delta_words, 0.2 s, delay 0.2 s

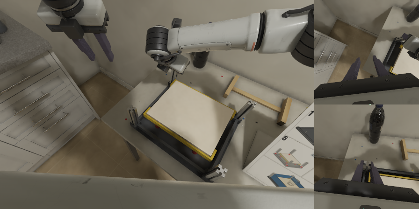R 80 406 457, 29 79 54, 81 10 -58, 24. L -177 282 375, 2 96 29, 100 0 -5, 50. Base. Head 3 56. Camera 1331, 0 83 56, 100 0 0

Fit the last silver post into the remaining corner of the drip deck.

R left 2 down 5 away 12 tipnear 8 tipright 1 close 23 L right 0 B500500500 E500500
